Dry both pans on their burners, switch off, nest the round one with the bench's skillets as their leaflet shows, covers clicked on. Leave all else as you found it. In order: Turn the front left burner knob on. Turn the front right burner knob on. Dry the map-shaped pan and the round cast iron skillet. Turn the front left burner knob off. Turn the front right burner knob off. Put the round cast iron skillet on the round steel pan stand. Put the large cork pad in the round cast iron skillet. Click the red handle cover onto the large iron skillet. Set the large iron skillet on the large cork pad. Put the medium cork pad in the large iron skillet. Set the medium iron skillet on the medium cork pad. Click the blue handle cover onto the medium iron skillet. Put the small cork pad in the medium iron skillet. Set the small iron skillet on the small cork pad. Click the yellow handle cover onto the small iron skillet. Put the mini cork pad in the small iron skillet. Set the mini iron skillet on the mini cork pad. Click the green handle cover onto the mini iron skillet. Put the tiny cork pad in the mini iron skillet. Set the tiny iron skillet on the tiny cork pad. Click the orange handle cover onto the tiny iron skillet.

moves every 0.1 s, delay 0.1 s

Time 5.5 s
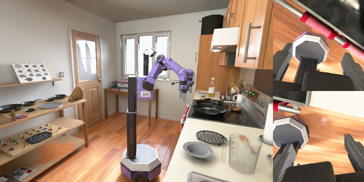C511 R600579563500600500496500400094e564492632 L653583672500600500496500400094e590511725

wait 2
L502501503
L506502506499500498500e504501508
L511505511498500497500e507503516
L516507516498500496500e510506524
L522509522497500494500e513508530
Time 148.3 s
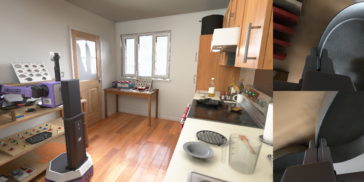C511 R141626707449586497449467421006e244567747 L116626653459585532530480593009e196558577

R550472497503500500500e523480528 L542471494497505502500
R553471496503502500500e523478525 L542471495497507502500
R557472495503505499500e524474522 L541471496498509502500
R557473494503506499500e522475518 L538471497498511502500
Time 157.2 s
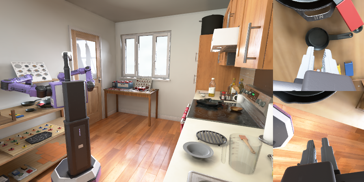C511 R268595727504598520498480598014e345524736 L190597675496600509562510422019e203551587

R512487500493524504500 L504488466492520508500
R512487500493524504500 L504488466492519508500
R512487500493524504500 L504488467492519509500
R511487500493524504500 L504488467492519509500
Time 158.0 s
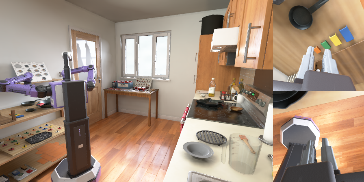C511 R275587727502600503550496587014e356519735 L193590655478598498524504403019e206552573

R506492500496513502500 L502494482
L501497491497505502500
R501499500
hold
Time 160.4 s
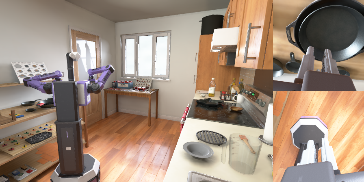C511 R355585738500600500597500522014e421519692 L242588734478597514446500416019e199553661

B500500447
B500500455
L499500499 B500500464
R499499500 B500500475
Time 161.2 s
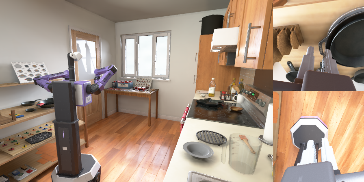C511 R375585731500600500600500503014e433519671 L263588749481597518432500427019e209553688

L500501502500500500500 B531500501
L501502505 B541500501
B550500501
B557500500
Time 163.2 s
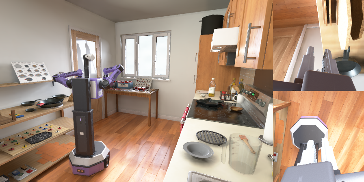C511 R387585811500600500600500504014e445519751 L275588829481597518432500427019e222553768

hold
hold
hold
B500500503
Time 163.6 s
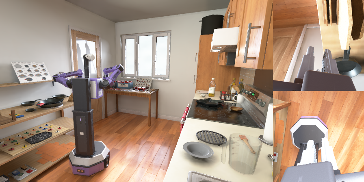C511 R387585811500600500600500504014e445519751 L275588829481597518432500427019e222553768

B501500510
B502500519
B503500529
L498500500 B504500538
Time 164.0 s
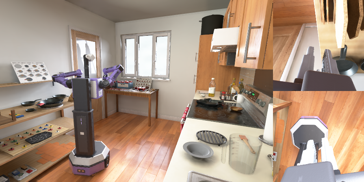C511 R382585814500600500600500509014e443519757 L270588826480597517436500423019e219553762

R498500500 B504500546
B505500553
L499500499 B506500560
B506500566
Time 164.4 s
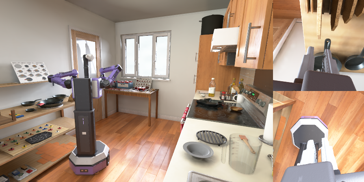C511 R368585820500600500598500521014e437519769 L255588817478597514446500416019e214553750

B506500571
B507501575
B508501579
R499500500 L500500499 B508501582
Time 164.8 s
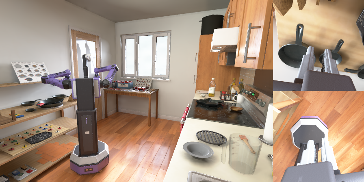C511 R343585826500600500591500542014e422519790 L233588799476597509465500406019e208553725

B508501583
B508501583
B508501583
B508501581
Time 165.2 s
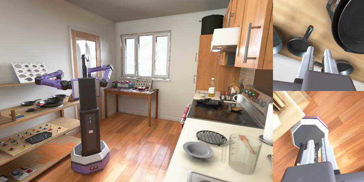C511 R310585825500600500576500565014e393519814 L212588769474597502492500400019e209553688

B507501578
B507501574
B507501570
R501499500 B506500564
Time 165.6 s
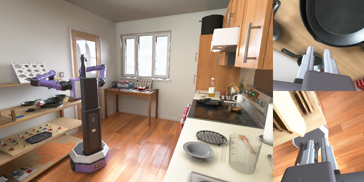C511 R285585818500600500559500580014e368519826 L202588741474597497515500401019e217553661

B505500557
B505500551
L501499501 B504500544
R501500501 B503500535
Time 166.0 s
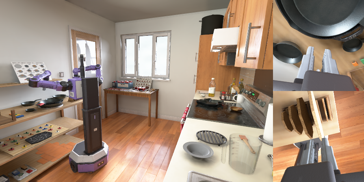C511 R270585811500600500548500588014e353519830 L199588723475597493529500404019e223553648

B502500526
B502500517
R502500501 L500500502 B501500508
R501500501 L500500502
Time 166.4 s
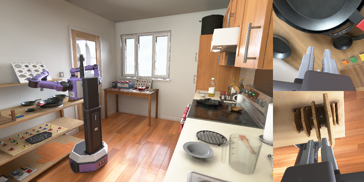C511 R263585807500600500541500591014e343519832 L198588714476597491535500406019e229553639

hold
hold
hold
R503508506500500500516
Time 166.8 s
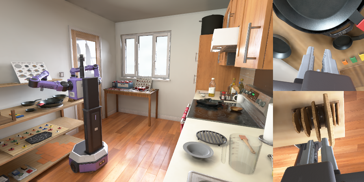C511 R264585807500600500541500591014e343519832 L198588715475597491535500406019e229553639

R507517512500501500500
R511525518
R512527519
R510529516500501500500
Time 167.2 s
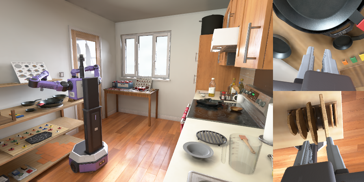C511 R266591812500600500542500591030e346521835 L198588715476597491535500406019e229553640

R508530512e504514512
R504532506500501500500e499514511
R502532503
R501524501
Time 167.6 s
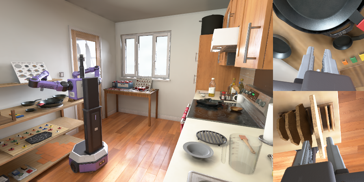C511 R268601814500600500543500590030e346525838 L198588715476597491535500406019e229553640

hold
hold
hold
hold
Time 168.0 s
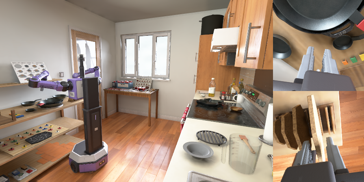C511 R268604814500600500543500590030e345526839 L198588715475597491535500406019e229553640

hold
R500500500500500500470 L500500500500500500506
hold
hold
hold
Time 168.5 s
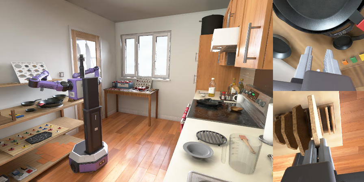C511 R268604814500600500543500590007e345526839 L198588715475597491535500406025e229553639

R500489500 L497503504501502502500
R500469500 L491508511503505504500
R500449500e512485491 L485513518505508507500
R500437500e513482488 L482516522506510509500
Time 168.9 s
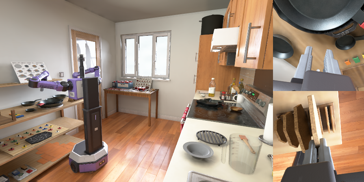C511 R268597815500600500543500590007e347524837 L196590717472596494531503405025e228554640

R501432500e511481486 L480517524507511510500
R500431500e509480483 L480517525508512510500
R498435498499500500500e506481483 L480517526508512510500
R495443493497500501500e501485485 L480517525508512510500
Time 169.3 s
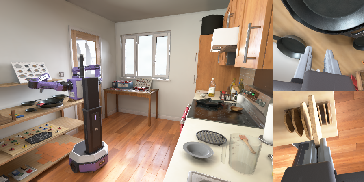C511 R268579815500600500543500590007e350519834 L191595724464593503521512403025e227556641

R489460486494500503500 L480517525508512511500
R481480476490500505500 L480517525508512511500
R474499469487500506500 L481517526508511511500
R469512463484500508500 L481517526507511510500
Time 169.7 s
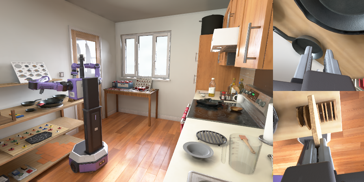C511 R264567810497600493543508590007e349516830 L184600732455588516507521403025e227559641

R466519460483500508500e479515509 L481517526507511510500
R466523458482500509500 L481517525507512510500
R465525458482500509500 L484514521507510509500
R465526457481500509500
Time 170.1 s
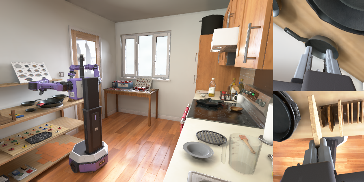C511 R253574796488596473541529586007e341520833 L178606741448581529492529405025e225561643

R465527457481500509500 L496504507
R465529456481500509500e473525509
R466529457482500509500e473528509
R469530457483500509500e473529508
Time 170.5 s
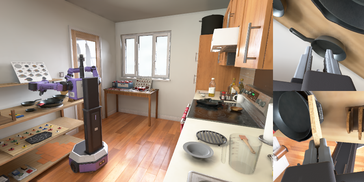C511 R243581784481588457538547580007e334525834 L177607742447579532488531406025e225562643

R472529457483500509500
R475529458484501509500
R478528458484501508500
R480529458484501508500
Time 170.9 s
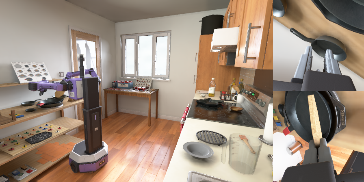C511 R233591769472576441533565569007e324536836 L177607742447578532488531406025e225562643

R481529458485500508500
R481529457485500508500
R480529458485500508500
R480530457485500507500e474549496
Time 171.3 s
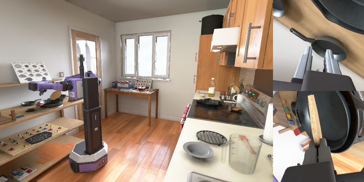C511 R228599758468565431528576559007e318543836 L177607742447578532488531406025e225562643

R482530459487500506500
R484530463489501505500
R487528469492501504500
R489526475
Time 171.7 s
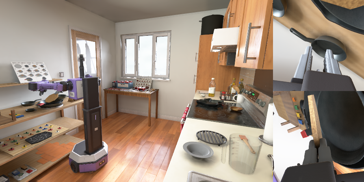C511 R221610744464552423523585547007e308560833 L177607742447578532488531406025e225562643

R492523481
R495520488
R498515493
hold
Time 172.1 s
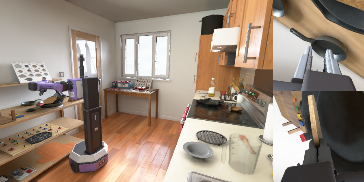C511 R219616739463550422522587545007e305565830 L177607742447578532488531406025e225562643

hold
hold
hold
R500500500500500500521
hold
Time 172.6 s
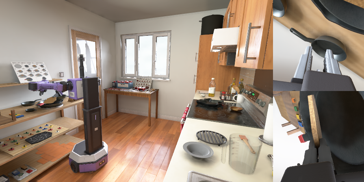C511 R219617739463550422522587545007e305566830 L177607742447578532488531406025e225562643

hold
hold
R501501500
R502505503503500499500
R504510507505500498500
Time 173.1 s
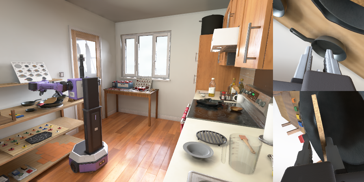C511 R219618739463550422522586546028e305566830 L177607742447578532488531406025e225562643

R504513510507500497500
R505515511508500496500
R505516512509500496500
R505516512509500496500
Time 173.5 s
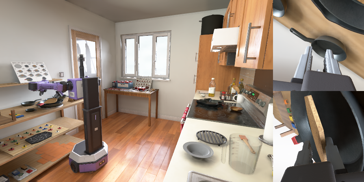C511 R221621742465557426524582551028e304563829 L177607742447578532488531406025e225562643

R506513513508500496500
R506508513507500497500
R507500514
R507490515503500499500
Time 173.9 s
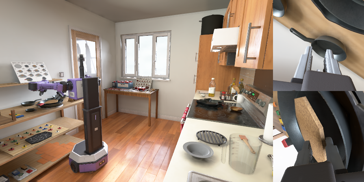C511 R222625746467564431527577558028e304559828 L177607742447578532488531406025e225562643

R508477516
R508466516e517481512
R508457516e519479512
R508454516e519479511
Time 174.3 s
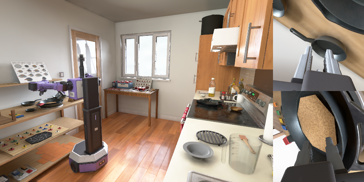C511 R225618751467565432528576559028e308553831 L177607742447578532488531406025e225562643

R506464512
hold
hold
hold
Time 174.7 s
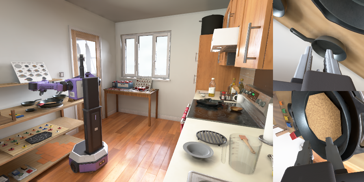C511 R226608754467566432528575559028e313548834 L177607742447578532488531406025e225562643

hold
hold
R498497523500500500497 L505502515
R495494546 L509504531
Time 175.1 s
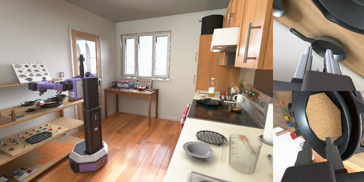C511 R226607755467566432528575559025e313548834 L177607743447578532488531406025e225562643

R493492565 L513506544e481496539
R492491573 L515507551
R492492574 L516507552
R492492573501500500500 L516508550
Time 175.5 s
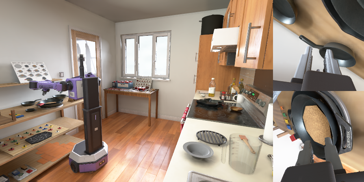C511 R224605776467565432528576559025e320551840 L181609757447579532488531405025e219560656

R492494571503502500500e512510510 L516508550
R491496569505504501500 L516508550
R490499567508507501500 L516508551
R489502565511509502500 L516508551e496499551
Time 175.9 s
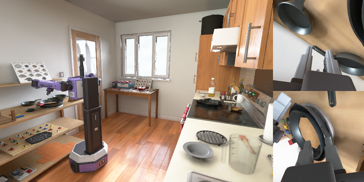C511 R221603795465567435529574561025e323553843 L185612771447579532489531406025e216558668

R489504562513511502500 L515509551e498503551
R489505559515512503500 L515509550e501504552
R488507558517514503500 L515509550e503506550
R488508558518515503500 L515510550
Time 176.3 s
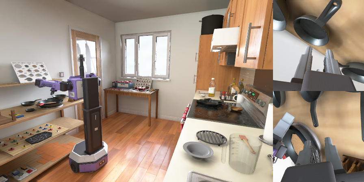C511 R217605817456575451536565567025e325551843 L190615789447579532489531405025e215559688

R488509557519516503500 L514510549
R488510556520516504500 L511510548
R488509556521516504500 L505511543
R488509556521516504500 L498511537e511513534
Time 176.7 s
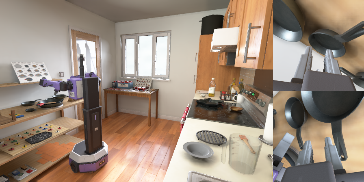C511 R214608833448581472544553572025e325548843 L194618802447579532489531405025e217560700

R488508555521517504500 L490512529
R488509554520517504500e489490489 L484512524
R487511550518515504500 L479512520
R487516545516513504500 L475513518
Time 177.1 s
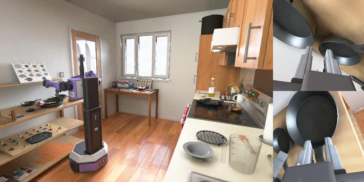C511 R210611852442581503557538573025e322544839 L191622813447579532489531405025e222565712

R485523537512510503500 L472513516
R483530528509507502500 L472513513
R482537520 L478509509
R482539513
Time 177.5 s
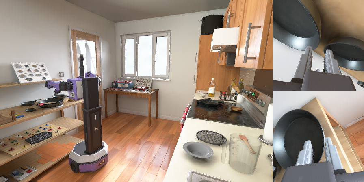C511 R205619863441579517562531572025e315548836 L183626818447579532489531406025e225568718

R487531507
R492518503
hold
hold
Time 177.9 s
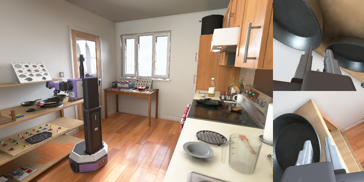C511 R202626865441579518563531572025e311554835 L181627818447579532488531406025e225569719

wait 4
R500500499
R499500499
hold
hold
hold
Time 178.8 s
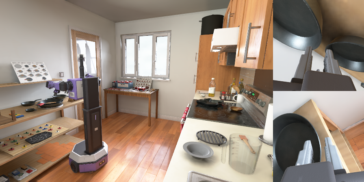C511 R202627864441579518563531572025e311555834 L181627818447578532488531406025e225569719

R499506498499500499500 L500507502500501499500
R498513496498499498500 L500513504500501498500
R496519495498499497500 L501520506499502496500
R495521494497499497500 L501522507499502496500
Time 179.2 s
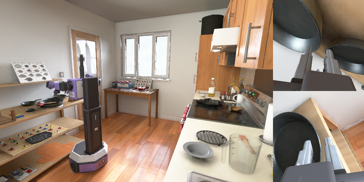C511 R201630863442580516563531572025e309558834 L181630819449580533488531406025e226570720

R495522494497499497500 L500522507499502496500
R496520494497499497500 L501520506500501496500
R498515495 L501515504500501497500
Le503508504
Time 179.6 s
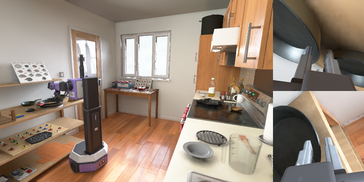C511 R200636862444582514563531571025e307562832 L181636821453582533488531406025e228573723

R499503499
hold
hold
hold
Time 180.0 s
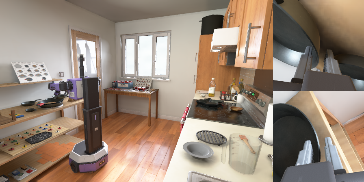C511 R199637862445582513563531571025e306564831 L181637821454582533488531406025e229575724

hold
hold
R500500500500499500475 L500500500500500500475
hold
hold
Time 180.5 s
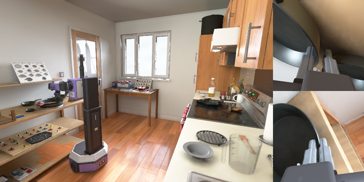C511 R199637861444582513563531571007e306564831 L182637821454582533487531406009e229575724

hold
hold
hold
R501497501 L499497500
R501489502 L499490500
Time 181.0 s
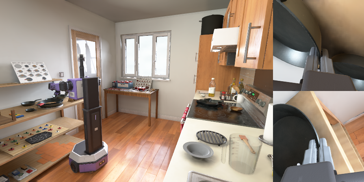C511 R199637861445582513563532571007e306565831 L182637821454582533489531406008e229575724

R502482500501499500500 L501483498
R505475497e509481507 L504475495
R511469491e515472510 L510471489
R519467484e520464512 L518469482
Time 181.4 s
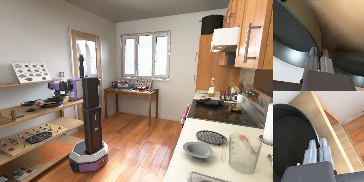C511 R200633860446583513564531570007e308560832 L182632821454583532489531405008e227572722

R523468479 L523470477
R525470475501498500500 L525472473500501501500
R523472471501497500500 L524473469500500501500e483484466
R519472467501495500500 L522474464500499501500e484485464
